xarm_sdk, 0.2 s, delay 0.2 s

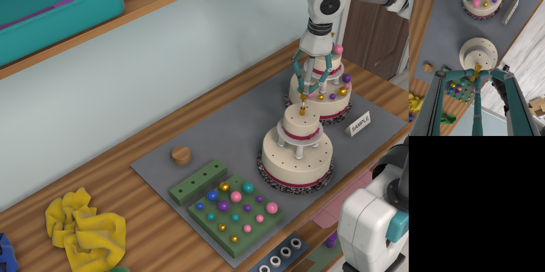R 411 -192 333, 5 0 -100, -100 1 -5, 5, tips 0 -12 199, 5 6 198, -5 6 198. Camera -177 645 1158, 56 -44 -71, -65 -76 -4
arm.set_servo_cartesian([410.8, -191.6, 333.3, -177.0, 0.0, -90.5])
arm.set_gripper_position(25)
arm.move_thumb(0.0, -12.1, 198.8)
arm.move_index(4.7, 5.7, 197.6)
arm.move_middle(-4.5, 5.7, 197.6)

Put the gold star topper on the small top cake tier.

arm.set_servo_cartesian([411.3, -191.7, 328.1, -177.0, 0.0, -90.5])
arm.set_gripper_position(0)
arm.move_thumb(0.0, 2.5, 194.1)
arm.move_index(-7.1, -3.7, 191.7)
arm.move_middle(7.1, -3.7, 191.7)
